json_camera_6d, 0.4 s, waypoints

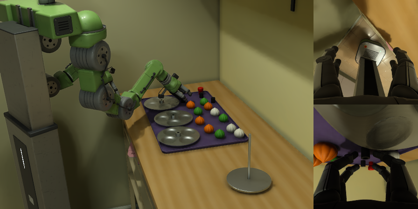R 140 -43 2116, 61 49 62, -56 -28 78, 33, tips 18 -25 147, 18 24 147, -18 24 147, -18 -25 147. L -257 -30 2107, 6 92 38, 83 17 -53, 126, tips 18 74 147, 18 -74 147, -18 -74 147, -18 74 147. Base. Camera 1663, -6 -92 -38
{"right": {"position": [0.140, -0.043, 2.116], "rotation": [-0.558, 0.823, -0.104, -0.563, -0.284, 0.776], "gripper": 0.033, "thumb": [0.018, -0.025, 0.147], "index": [0.018, 0.024, 0.147], "middle": [-0.018, 0.024, 0.147], "ring": [-0.018, -0.025, 0.147]}, "left": {"position": [-0.257, -0.030, 2.107], "rotation": [0.557, -0.346, 0.755, 0.829, 0.167, -0.534], "gripper": 0.126, "thumb": [0.018, 0.074, 0.147], "index": [0.018, -0.074, 0.147], "middle": [-0.018, -0.074, 0.147], "ring": [-0.018, 0.074, 0.147]}, "base": [0.000, 0.000, 0.000]}

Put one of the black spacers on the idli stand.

{"right": {"position": [0.140, -0.044, 2.115], "rotation": [-0.558, 0.823, -0.104, -0.563, -0.284, 0.776], "gripper": 0.016, "thumb": [0.018, -0.014, 0.147], "index": [0.018, 0.013, 0.147], "middle": [-0.018, 0.013, 0.147], "ring": [-0.018, -0.014, 0.147]}, "left": {"position": [-0.257, -0.030, 2.107], "rotation": [0.557, -0.346, 0.755, 0.829, 0.168, -0.534], "gripper": 0.126, "thumb": [0.018, 0.074, 0.147], "index": [0.018, -0.074, 0.147], "middle": [-0.018, -0.074, 0.147], "ring": [-0.018, 0.074, 0.147]}, "base": [0.000, 0.000, 0.000]}
